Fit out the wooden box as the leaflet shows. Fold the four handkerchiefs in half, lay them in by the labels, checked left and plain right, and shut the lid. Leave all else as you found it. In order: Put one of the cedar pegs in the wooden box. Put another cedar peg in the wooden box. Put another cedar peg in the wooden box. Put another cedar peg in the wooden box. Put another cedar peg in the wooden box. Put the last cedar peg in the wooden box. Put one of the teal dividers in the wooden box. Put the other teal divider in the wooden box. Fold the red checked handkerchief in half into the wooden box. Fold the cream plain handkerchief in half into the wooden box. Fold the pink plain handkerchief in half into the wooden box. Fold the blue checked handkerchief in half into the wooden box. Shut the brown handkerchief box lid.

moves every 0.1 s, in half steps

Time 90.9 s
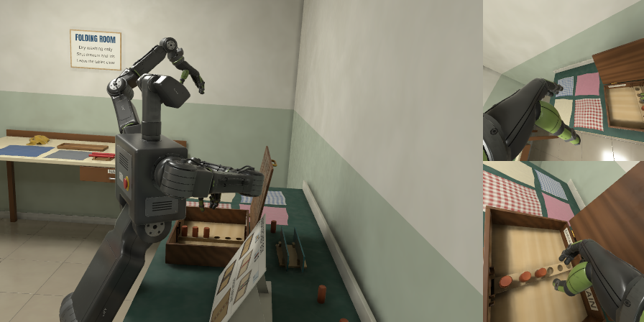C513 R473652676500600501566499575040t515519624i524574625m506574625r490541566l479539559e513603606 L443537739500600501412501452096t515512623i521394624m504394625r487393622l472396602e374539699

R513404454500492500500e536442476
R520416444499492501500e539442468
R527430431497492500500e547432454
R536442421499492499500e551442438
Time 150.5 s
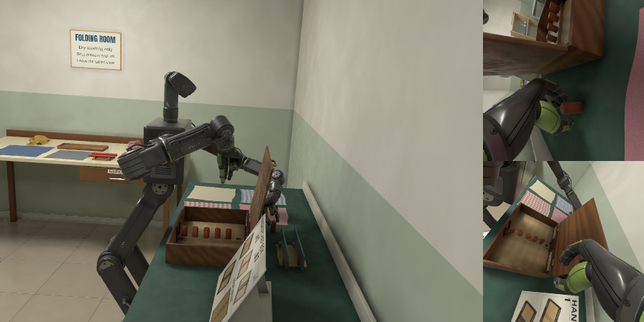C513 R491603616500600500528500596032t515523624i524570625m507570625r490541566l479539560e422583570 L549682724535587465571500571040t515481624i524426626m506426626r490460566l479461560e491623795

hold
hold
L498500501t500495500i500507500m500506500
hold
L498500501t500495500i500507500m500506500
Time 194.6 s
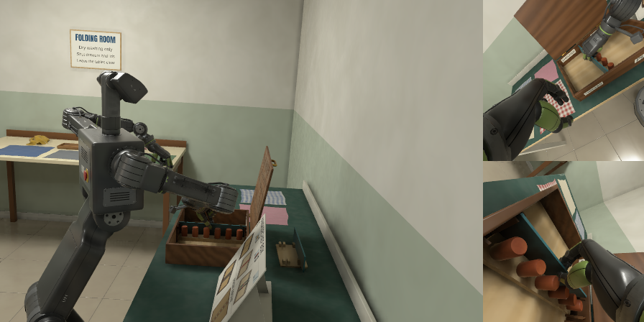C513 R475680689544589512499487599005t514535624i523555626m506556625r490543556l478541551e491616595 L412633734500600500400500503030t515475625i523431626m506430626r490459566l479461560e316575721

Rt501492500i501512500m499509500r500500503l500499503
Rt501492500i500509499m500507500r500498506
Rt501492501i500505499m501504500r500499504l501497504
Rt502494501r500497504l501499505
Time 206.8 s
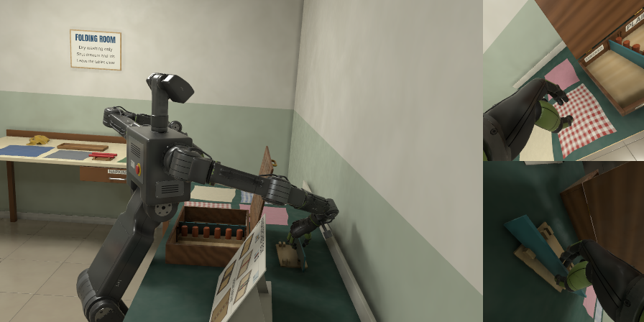C513 R570682656510588547401512499021t515530625i524566625m506565625r490540566l479539560e535606596 L448633763500600500400500503030t515475625i523431626m506430626r490459566l479461560e351575750

Rt500506500i500496500m500495500
Rt500505500i500496500m500495500
Rt500505500i500496500m500495500
Rt500505500i500495500m500495500
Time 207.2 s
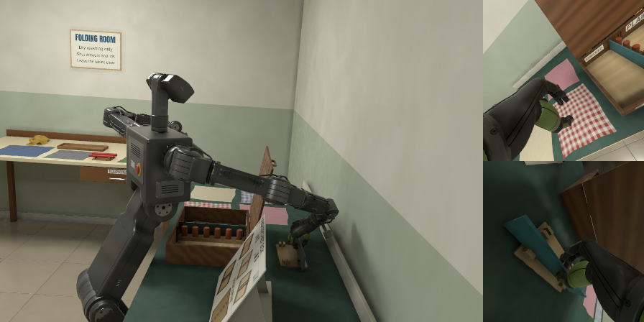C513 R570682656510588547401512499010t515536625i524561625m506559625r490540566l479539560e535606596 L448633763500600500400500503030t515475625i523431626m506430626r490459566l479461560e351575750

Rt500505500i500495500m500495500
Rt500506500i500495500m500494500
Rt500501499i500495500m500499499
Rt500501499m500500499
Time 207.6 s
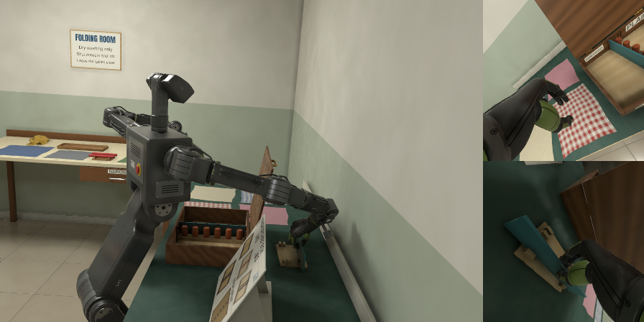C513 R570682656510588547401512499004t515537625i524557626m507556626r490540566l479539560e535606596 L448633763500600500400500503030t515475625i523431626m506430626r490459566l479461560e351575750

Rt502520493i498493497m499491496r500500499l500500499
Rt504536483i497486493m498484492r500500497l500500497
Rt507545473i496480490m498479488l501500497
Rt507543474i496480490m500478487r500500497
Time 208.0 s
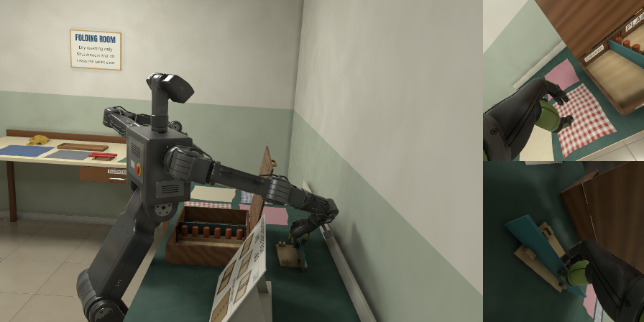C513 R570682656510588547401512499000t514541624i521556625m503555625r490540563l479539557e535606596 L448633763500600500400500503030t515475625i523431626m506430626r490459566l479461560e351575750

Rr500500497l501501498
Ri499479490l501500498
Rr500500497l500500498
Rt505542474i497480490r500500497l500500498
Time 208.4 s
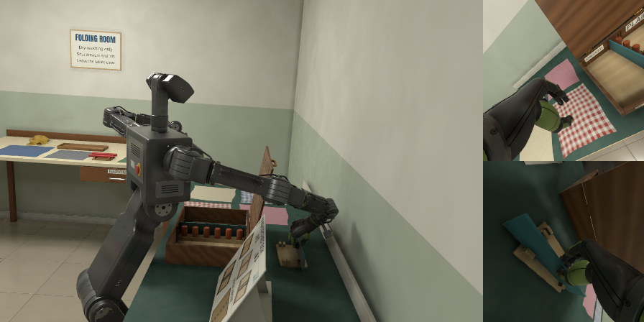C513 R570681656510588547401512499000t517541625i524555625m506555625r491540560l479539555e535606596 L448633763500600500400500503030t515475625i523431626m506430626r490459566l479461560e351575750

hold
Rr500501498l500501498
hold
R501490496
R501480496t503542474i494481491r499501498l500501499
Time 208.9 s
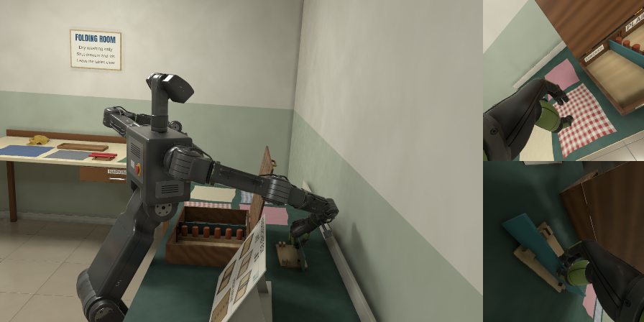C513 R570681655510588547401512499000t517541625i526555625m507555625r491541558l479541552e535606596 L448633763500600500400500503030t515475625i523431626m506430626r490459566l479461560e351575750

R500468497
R496460496
R494458494i500480490m498478486r500502499l500501499
R496460493
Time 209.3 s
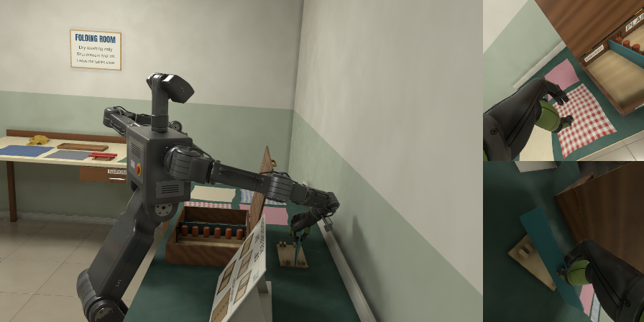C513 R570674655510588547401512499000t518542624i520557625m506554625r490542556l478542551e536602592 L448633763500600500400500503030t515475625i523431626m506430626r490459566l479461560e351575750

R496470493t501540476i500477489
R497478494t499541475i494480490
hold
R499494499
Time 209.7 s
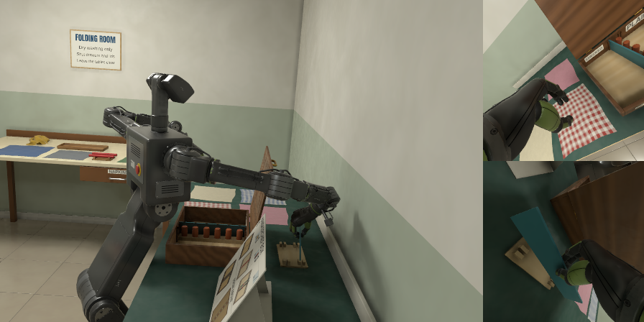C513 R569669654510588547401512499000t518541624i525556625m506554625r490543556l478542551e536599589 L448633763500600500400500503030t515475625i523431626m506430626r490459566l479461560e351575750

hold
hold
R493478487499502501500
R488458477497504503500
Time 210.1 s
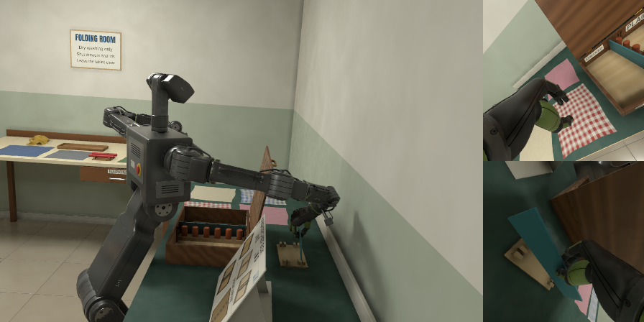C513 R569668654510588547401512499000t518541624i525556625m506554625r490543556l478542551e536599588 L448633763500600500400500503030t515475625i523431626m506430626r490459566l479461560e351575750

R486438466497508506500t498541475
R483426461496508507500e495458453
R483422458496510507500
R485422458496512507500
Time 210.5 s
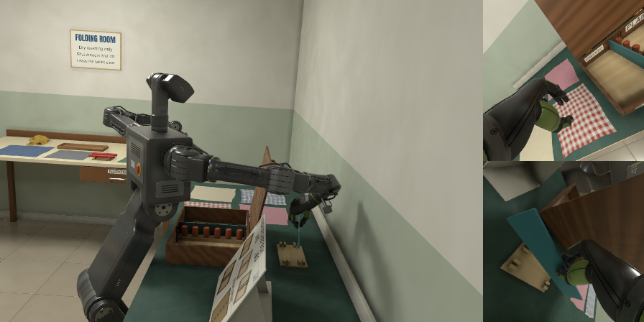C513 R566653646509590543400508505000t518541624i525556625m506554625r490543556l478542551e535590577 L448633763500600500400500503030t515475625i523431626m506430626r490459566l479461560e351574750

R485426455497514506500
R487424453500516506500
R490426451500520506500e477472444
R491426449499522504500e477468449
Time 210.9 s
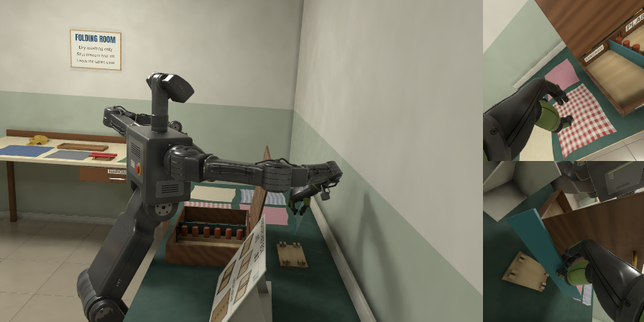C513 R563637636511591541402504518000t518541624i525556625m506555625r490543556l478542551e530585565 L448633763500600500400500503030t515475625i523431626m506430626r490459566l479461560e351574750

R492426451499522504500
R491428449500524506500
R491428449501524504500t497541475
R490432451500524503500
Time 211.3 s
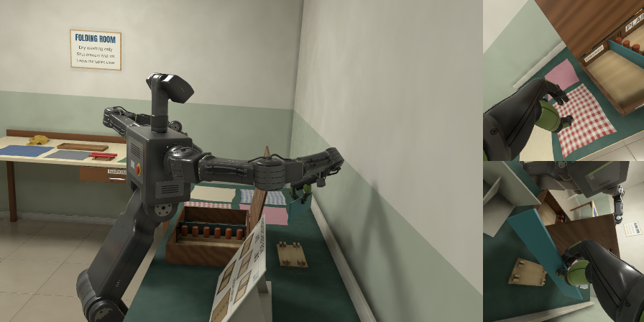C513 R562622625515591538406501535000t517541624i525556625m506555625r490543556l478542551e524580553 L448633763500600500400500503030t515475625i523431626m506430626r490459566l479461560e351575750

R487438451500526503500
R484444451500530503500
R478452451499532501500
R474454452499532501500
